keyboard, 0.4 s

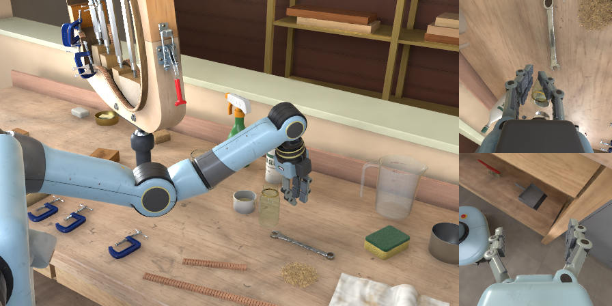R 149 857 465, 8 57 82, 99 -15 1, 104. L 172 635 1059, 18 96 22, -75 28 -61, 11. Camera 1604, 1 44 90, 100 -2 0

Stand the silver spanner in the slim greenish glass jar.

L> a3 f11 s2 k1 q2 j1 z30
